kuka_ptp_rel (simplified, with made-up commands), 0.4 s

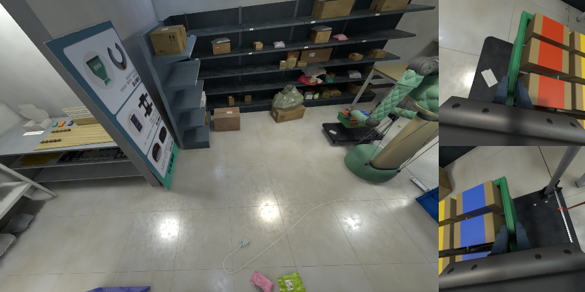R joints -5 4 -12 80 6 -43 12, 629 -162 415, 50 13 -85, 0 -99 -15, 18. L joints -10 13 -17 86 7 -42 22, 568 196 415, 50 -12 -86, 3 -99 16, 17. Torso joints 759. Base. Camera -1370 1786 1937, 68 11 -72, 6 -99 -9

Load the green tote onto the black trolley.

R: PTP_REL {A1 5.02, A2 -1.01, A3 -1.24, A4 -17.25, A5 2.19, A6 12.13, A7 -2.18}
R: GRIP(0.0)
L: PTP_REL {A1 4.68, A2 -2.31, A3 -1.47, A4 -16.53, A5 1.16, A6 11.42, A7 -2.07}
L: GRIP(0.0)
